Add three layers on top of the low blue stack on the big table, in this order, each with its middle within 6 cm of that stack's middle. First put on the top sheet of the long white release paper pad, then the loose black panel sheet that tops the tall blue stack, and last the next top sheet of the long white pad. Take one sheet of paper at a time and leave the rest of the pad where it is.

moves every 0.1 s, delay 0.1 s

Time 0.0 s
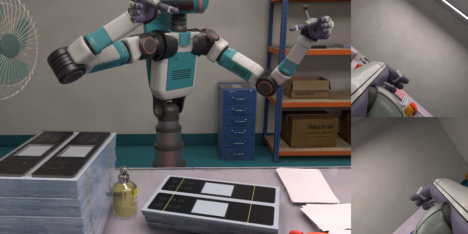C515 R487489500562516423425483436093t515490622i521603619m504605623r487605619l472601598e409533551 L607504559422508438440519578093t515510622i521397619m504395623r487394619l472398598e603567656

hold
R500503500e504507498 L500503500
R500510499e511524493 L501510500e502510501
R501518499e520543489 L501519499e504519501
R501524499e529557486 L501525499e504525501
R501527499500500500500e537565487 L500528499e503527502
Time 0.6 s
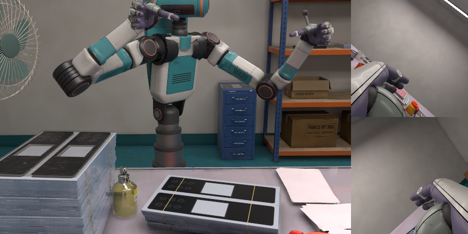C515 R487495500562516423425483436093t515490622i521603619m504605623r487605619l472601598e413543548 L608510559422508438440519578093t515510622i521397619m504395623r487394619l472398598e603571656

R500524500e536557489 L500524500e503524501
R500520501e532545490 L499519501e504521500
R499518501e534542490 L499516502e506520500
R499515501e541541488 L499515501e507519500
R499509502e546534487 L499508501e508514499
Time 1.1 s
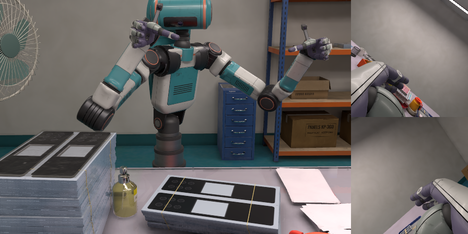C515 R487508500562516423425483436093t515490622i521603619m504605623r487605619l472601598e437577541 L608523559422508438440518578093t515510622i521397619m504395623r487394619l472398598e606587657

R498501502e536520491 L499500502
Re517507497
R499499501
hold
hold
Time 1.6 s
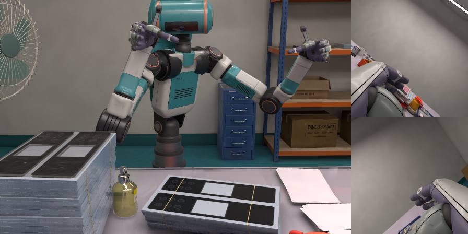C515 R487509500562516423425483436093t515490622i521603619m504605623r487605619l472601598e447581538 L607523559422508438440519578093t515510622i521397619m504395623r487394619l472398598e608588657

R502502500500500501500
R506504501501499502500
R511507501502498504500
R515510501502498505500
R520514501503498507500
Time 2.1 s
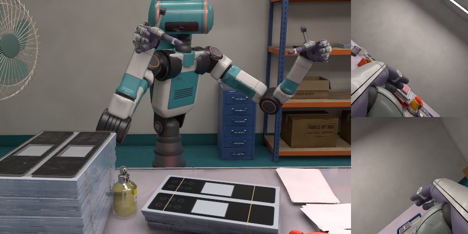C515 R491512500562521425427481434093t515490622i521603619m504605623r487605619l472601598e447582538 L607523559422508438440519578093t515510622i521397619m504395623r487394619l472398598e608588657

R526517501504497509500
R530519501505496511500
R533522502506496512500
R535523502506496512500
R535523501506495512500e512495495
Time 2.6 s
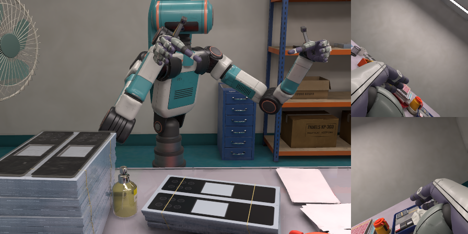C515 R506523501561538431435474429093t515490622i521603619m504605623r487605619l472601598e450580537 L607523559422508438440519578093t515510622i521397619m504395623r487394619l472398598e608588657

R535523501506495512500
R535523501506495513500
R537523502506495513500e512488493
R536523502506495512500e499473489
R534523501506496512500e498468488
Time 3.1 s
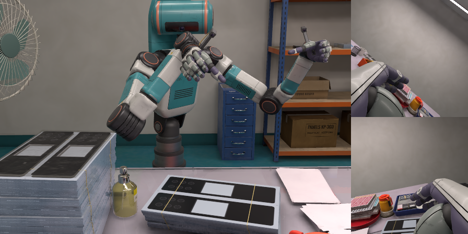C515 R528538502554561442450468419093t515490622i521603619m504605623r487605619l472601598e457573532 L607523559422508438440519578093t515510622i521397619m504395623r487394619l472398598e608588657

R534523501506496512500e507473490
R535523501506495512500e516481493
R536523501506495512500e522487495
R536524502506495512500e529493498
R536524502506495512500e532498500
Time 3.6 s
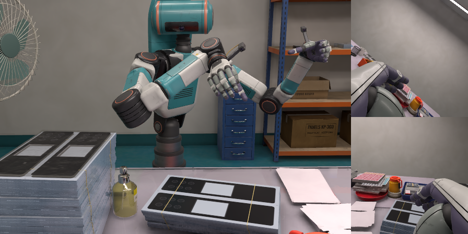C515 R545550502543577453462467413093t515490622i521603619m504605623r487605619l472602598e464564529 L607523559422508438440519578093t515510622i521397619m504395623r487394619l472398598e608588657

R536524501506495512500e533500501
R536523501506496512500
R536523502506496512500
R536523502506495512500
R536524501506495512500
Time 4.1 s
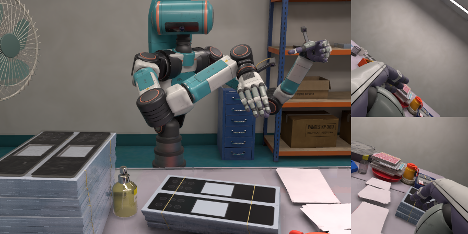C515 R566565504525591467479472406093t515490622i521603619m504605623r487605619l472602598e486564531 L607523559422508438440519578093t515510622i521397619m504395623r487394619l472398598e608588656

R535523501505496512500
R533521502504496511500
R529519502504497509500
R523515501504497507500
R518512500503498506500
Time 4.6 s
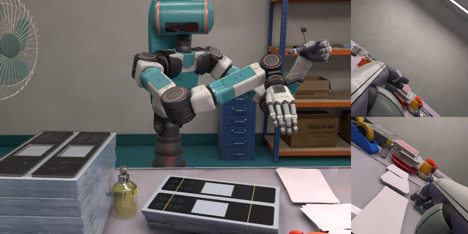C515 R582577504508597477490477403093t515490622i521603619m504605623r487605619l472602598e503563536 L607523559422508438440519578093t515510622i521397619m504395623r487394619l472398598e608588656

R512508500502498504500e512495505
R508505501501499502500
hold
hold
hold
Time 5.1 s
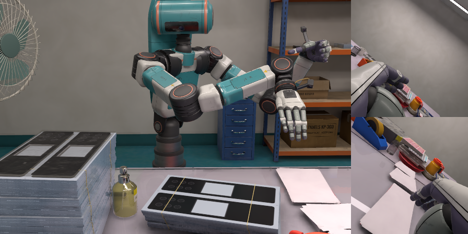C515 R586580505504598479492479402093t515490622i521603619m504605623r487605619l472602598e506562538 L607523559422508438440519578093t515510622i521397619m504395623r487394619l472398598e608588657

hold
hold
Rt501507500i500499500m500499500r500499500l500499500
Rt502510500
hold
Ri500499501l501498501
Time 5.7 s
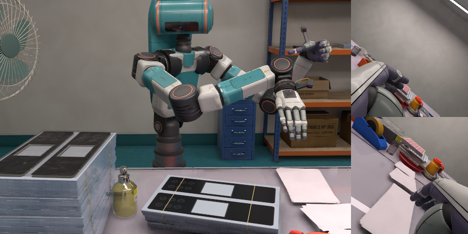C515 R586580504504598479492479403089t517499622i521602619m504604623r487604620l472600599e506562538 L607523559422508438440519578093t515510622i521397619m504395623r487394619l472398598e608588657

Ri500498501l501497502
Ri500499500
Ri500501500l500500501
Rl499503499
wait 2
R500503495501500501500
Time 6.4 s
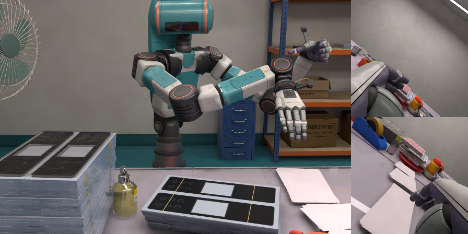C515 R586580504504598479492479403088t517500622i521602619m504604623r487604619l472600599e506562538 L607523559422508438440519578093t515510622i521397619m504395623r487394619l472398598e608588657

R500507488503500501500
R500513478505501501500
R499519470507502501500
R499522466508502501500
R499523464508502501500
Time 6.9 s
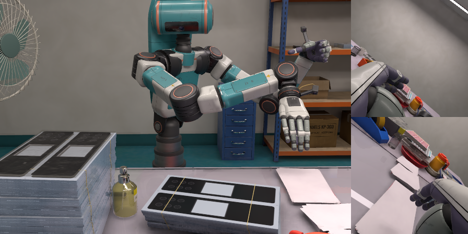C515 R586587494502599488491488401088t517500622i521602619m504604623r487604619l472601599e508562538 L607523559422508438440519578093t515510622i521397619m504395623r487394619l472398598e608588657

R500523467507502501500
R502522472505502501500
R503520481503501500500
R503517489502500499500
R502513495
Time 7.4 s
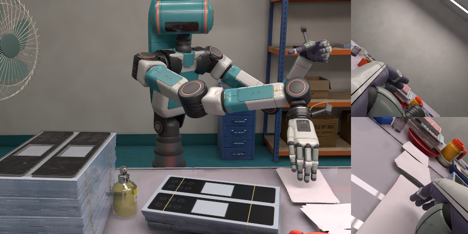C515 R586599480500600499488499401088t517500622i521602619m504604623r487604619l472601599e515560542 L607523559422508438440519578093t515510622i521397619m504395623r487394619l472398598e608588657

R501509499
R500507501
R500509500
hold
hold
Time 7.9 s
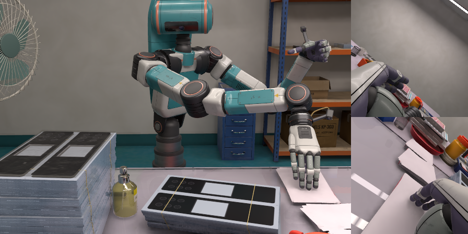C515 R587601479501600500488500401088t515500622i521602619m504604623r487604619l472601599e516560543 L607523559422508438440519578093t515510622i521397619m504395623r487394619l472398598e608588657

L500500499
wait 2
R499505501
R499503501
R499502500
hold
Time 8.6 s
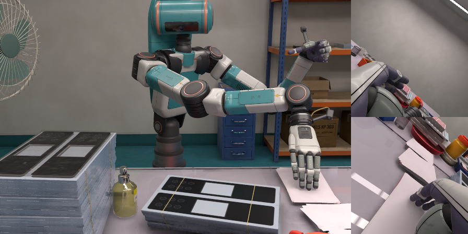C515 R587601479501600500488500401088t516500622i521602619m504604623r487604619l472601599e516560543 L607523559422508438440519578093t515510622i521397619m504395623r487394619l472398598e608588657

hold
hold
hold
R500502501498500501500
hold
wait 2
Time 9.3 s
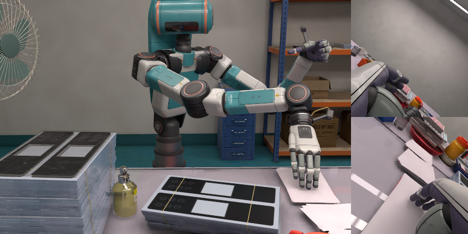C515 R587601479500600499488499401088t516500622i521602619m504604623r487604619l472601599e516561543 L607523559422508438440519578093t515510622i521397619m504395623r487394619l472398598e608588657

R500503500500500500500
hold
hold
Rt501500500
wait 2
Rm500489501
Rm500486501
Rm500487500
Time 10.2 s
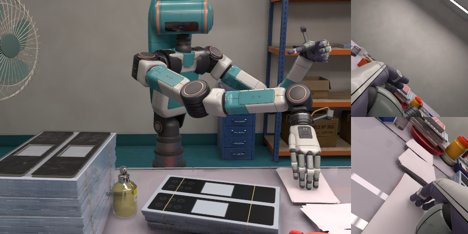C515 R587601479501600500489500401087t516500622i521602619m504602623r487604619l472601599e516560543 L607523559422508438440519578093t515510622i521397619m504395623r487394619l472398598e608588657

Rm500491499
Rm500493499
hold
hold
hold
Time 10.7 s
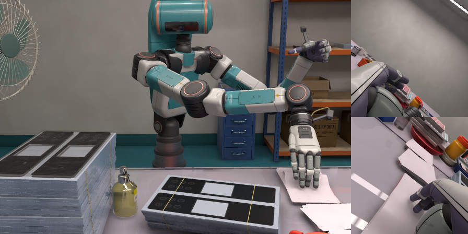C515 R587601479501600499488500401079t516500622i521602619m504587623r487604619l472601599e516560543 L607523559422508438440519578093t515510622i521397619m504395623r487394619l472398598e608588657

hold
Rm500489500
hold
Rm500490500
Rm500492500
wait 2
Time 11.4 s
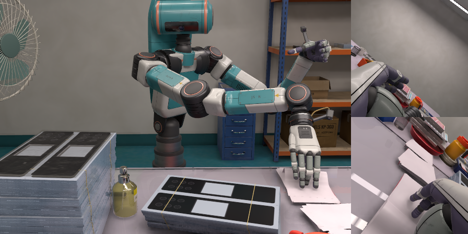C515 R587601479501600499488499401074t516500622i521602619m504575623r487604619l472601599e516560543 L607523559422508438440519578093t515510622i521397619m504395623r487394619l472398598e608588657

hold
hold
hold
R499502498503500500500
R499500496506500500500
R499499495509501499500
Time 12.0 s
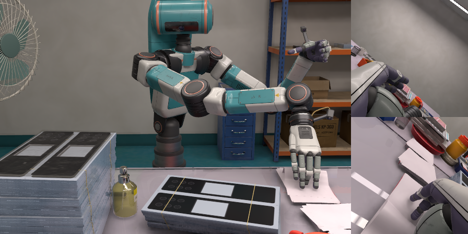C515 R587601478501600504489504401072t517500622i521602619m504571622r487604619l472601599e518558543 L607523559422508438440519578093t515510622i521397619m504395623r487394619l472398598e608588657

R499498493510501499500
R499497494510500499500
R499495498506500499500
R499494500502500500500
R500493501498500500500
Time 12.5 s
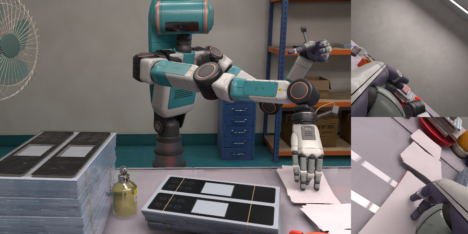C515 R586599476502599517488517402072t517500622i521602619m504571623r487604619l472601599e528546550 L607523559422508438440519578093t515510622i521397619m504395623r487394619l472398598e608588657

R501490506495500500500
R498492509494500501500
R499492511494500501500
R500492521492500501500e480515488
R499493530490500501500e477518488
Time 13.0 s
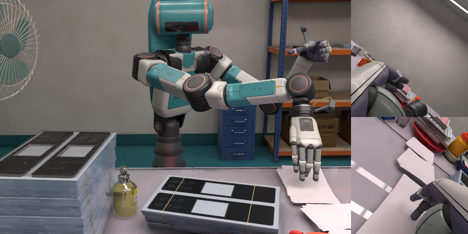C515 R587594482501600505488505401072t517500622i521602619m504571623r487604619l472601599e515557542 L607523559422508438440519578093t515510622i521397619m504395623r487394619l472398598e608588657

R499495532490500501500
R500496526492500501500
R500498515496500501500
R500499506
R500499501500500500500
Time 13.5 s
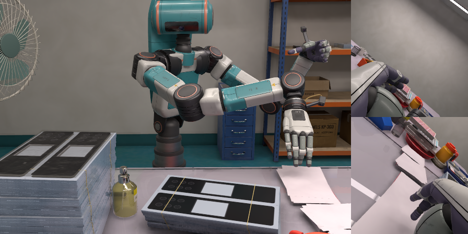C515 R587593493499600493488493401072t517500622i521602619m504571623r487604619l472601599e510563540 L607523559422508438440519578093t515510622i521397619m504395623r487394619l472398598e608588657

hold
Rt499496500i500498501m500498500r500498500l500499501
Ri500485503m500493501r499497500l500491504
Ri501484504m500493501r499484503l497488506
Rt500499500i502491502m500492500r498484503l497487505
Ri501493501r499484502l497488504
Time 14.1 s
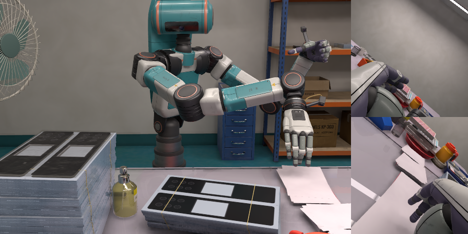C515 R587593492499600493488493401065t516496622i522589623m504565624r486594621l470591604e510563540 L607523559422508438440519578093t515510622i521397619m504395623r487394619l472398598e608588657

Ri500490501r500484500l498487503
Rr501484499l500489502
Ri500491500r501484498l502489501
Ri499490500r501485497l503491501
Ri499491500r501489498l503493500
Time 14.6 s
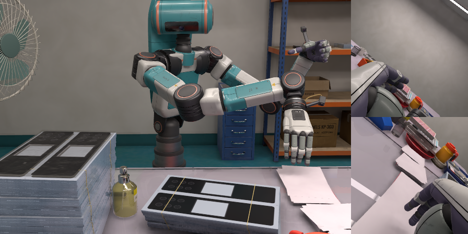C515 R587593492499600493488493401057t516496622i522576624m504561623r487569621l469572608e510563540 L607523559422508438440519578093t515510622i521397619m504395623r487394619l472398598e608588657

Ri499493500l503492500
Ri500490499
Ri500491499
Rl501498500
R502500506496500500500
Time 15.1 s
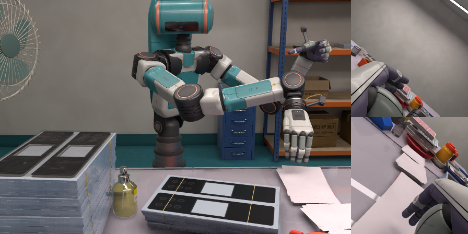C515 R587593492499600493488493401051t516496622i521562623m504561623r487560619l472563608e510563540 L607523559422508438440519578093t515510622i521397619m504395623r487394619l472398598e608588657

R504502514491500501500
R505505520486500502500
R506506524483500502500
R506508523482500502500
R505511519483500502500
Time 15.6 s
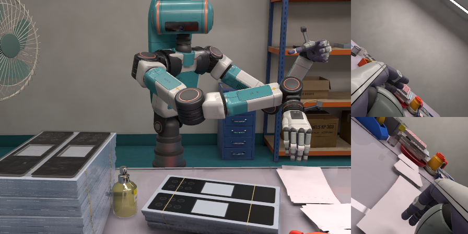C515 R589595501497596471489470405049t516496622i521560622m504561623r487560619l473562608e511568542 L607523559422508438440519578093t515510622i521397619m504395623r487394619l472398598e608588657

R502516514485500502500
R501517509486500502500
R501516506488500501500
R500513504491501501500e503506504
R500510505490500501500e503504504
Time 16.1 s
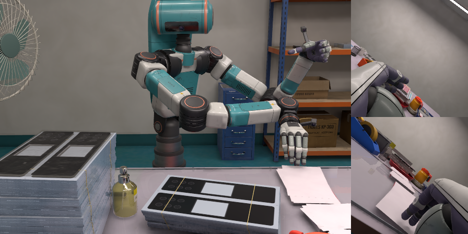C515 R590603506494584447490446416049t516496622i521560622m504561623r487560619l473562608e513574546 L607523559422508438440519578093t515510622i521397619m504395623r487394619l472398598e608588657

R501507507488499501500
R500504509487499501500
R500502509489498502500
R500495505497498501500
R500487500507500499500
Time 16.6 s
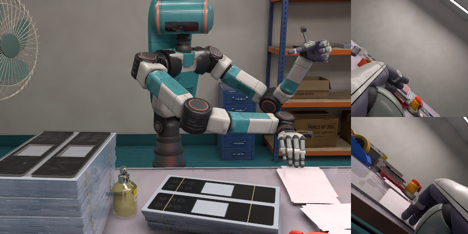C515 R591605509493572431493431428050t516496622i521560622m504561623r487560619l473562608e514576548 L607523559422508438440519578093t515510622i521397619m504395623r487394619l472398598e608588657

R499487493512502498500
R498494489513502499500
R499502492
R500506498499501500500
R500509504493500500500
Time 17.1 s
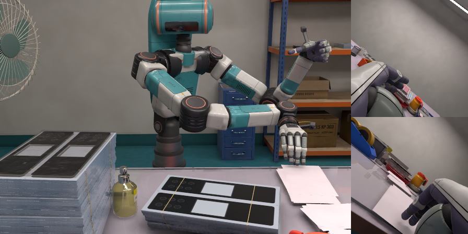C515 R590603506493582443491443418050t516496622i521560622m504561623r487560619l473562608e513574546 L607523559422508438440519578093t515510622i521397619m504395623r487394619l472398598e608588657

R500509507489499501500
R500508509486498502500
R501508511485497502500
R501507512485497501500e504506505
R500507513485497501500e504505506
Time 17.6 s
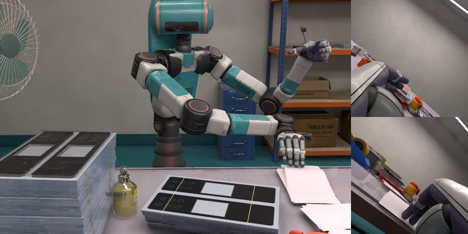C515 R591606510494567426494425434051t516496622i521562623m504563624r487560619l473562608e515578549 L607523559422508438440519578093t515510622i521397619m504395623r487394619l472398598e608588657

R500506511486498501500m500497499
R500503510488498500500m500498499
R500502506492499500500
hold
R500499500
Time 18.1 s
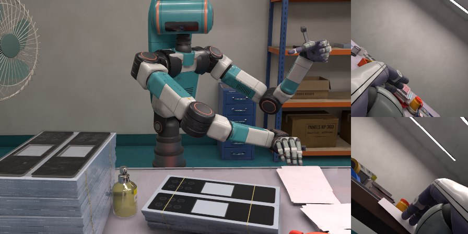C515 R591608514496550414497413450050t516496622i521560622m504561623r487560619l473562608e517581552 L607523559422508438440519578093t515510622i521397619m504395623r487394619l472398598e608588657

hold
hold
hold
Rt501507500i500498499m500497500r500498500l500498500
Rt501512502
Rt503528502
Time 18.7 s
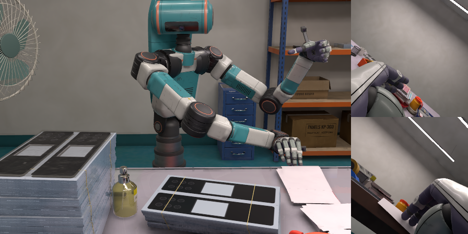C515 R591608514496550413497413450044t517500622i521559622m504559623r487559619l473561608e517581552 L607523559422508438440519578093t515510622i521397619m504395623r487394619l472398598e608588657

Rt503533500i500497499
Rt504533497i499496499
Rt503523496i499496499
hold
Ri500499500
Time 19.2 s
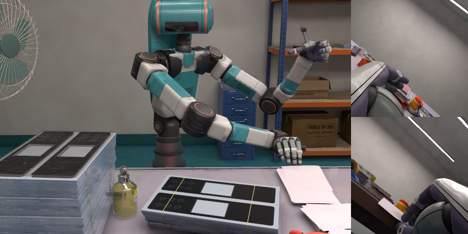C515 R591607514496550413497413450001t521541621i521556621m504558623r487558619l473560608e517580552 L607523559422508438440519578093t515510622i521397619m504395623r487394619l472398598e608588657

hold
Ri500499500
Ri500501500
hold
hold
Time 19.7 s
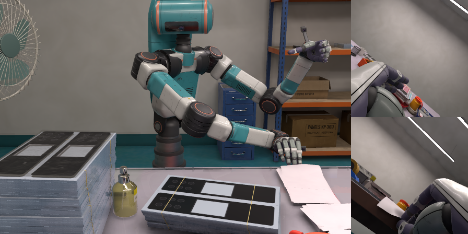C515 R591607514496550413497413450000t521543621i521557621m504558623r487558619l473560608e517580552 L607523559422508438440519578093t515510622i521397619m504395623r487394619l472398598e608588657

Ri500498500
hold
R499498500i500499500
R499494499i500501500
R500486498
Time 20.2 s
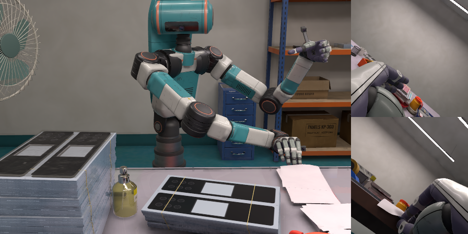C515 R591607514496550413497413450000t521543621i521557622m504557623r487558619l473560608e517580552 L607523559422508438440519578093t515510622i521397619m504395623r487394619l472398598e608588657

R500476497
R499466496
R499457495e496476485
R499451494e497472484
R499447494e496474486
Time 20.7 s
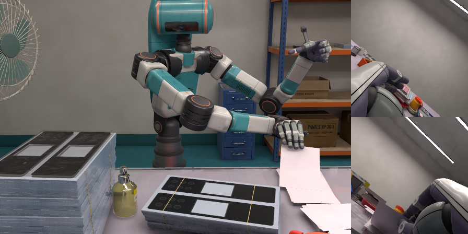C515 R591587511496550413497413450000t521544621i521558622m504557623r487558619l473560608e515570545 L607523559422508438440519578093t515510622i521397619m504395623r487394619l472398598e608588656

R499446494
R499444494
R499445494
R499448494
R499453494e498474495
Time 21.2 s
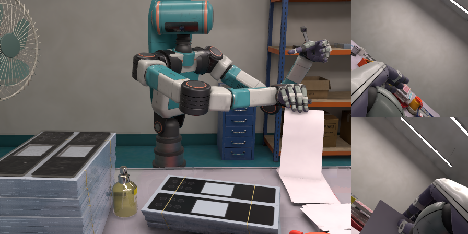C515 R590558508496550414497413450000t521544621i521558622m504557623r487558619l473560608e513556540 L607523559422508438440519578093t515510622i521397619m504395623r487394619l472398598e608588656

R499465496e498477496
R499478498e499487498
R500492499
hold
hold
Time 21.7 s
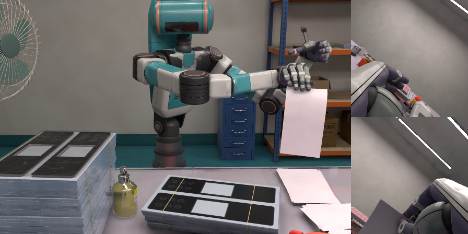C515 R590548507496550413497413450000t521544621i521558622m504557623r487558619l473560608e513550539 L607523559422508438440519578093t515510622i521397619m504395623r487394619l472398598e608588657

hold
hold
hold
hold
hold
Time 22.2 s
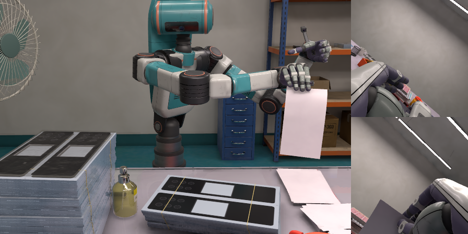C515 R590548507496550413497413450000t521544621i521558622m504557623r487558619l473560608e513550539 L607523559422508438440519578093t515510622i521397619m504395623r487394619l472398598e608588657

hold
hold
hold
hold
hold
R494498494
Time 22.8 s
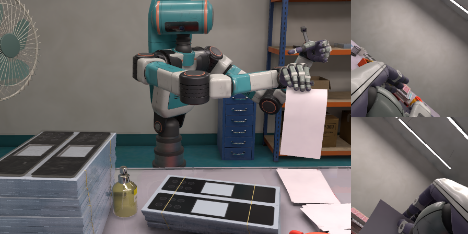C515 R590548507496550413497413450000t521544621i521558622m504557623r487558619l473560608e513550539 L607523559422508438440519578093t515510622i521397619m504395623r487394619l472398598e608588657

R488498486499500500500
R480498475498501500500
R473497467498502501500e471497485
R468496461498502501500e467496484
R466496459498502500500e465498486
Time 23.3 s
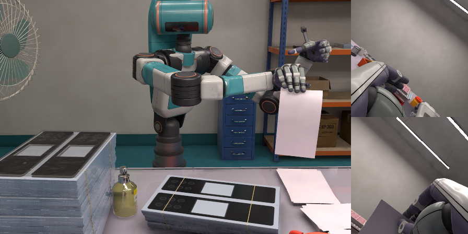C515 R580547494494548412497412452000t521544621i521558622m504557623r487558619l473560608e501549533 L607523559422508438440519578093t515510622i521397619m504395623r487394619l472398598e608588656

R466497458498502500500e466499488
R466496458497502500500e467499490
R466497458497502500500e468500492
R466496458498502500500e470498493
R466496459498502500500e472499495
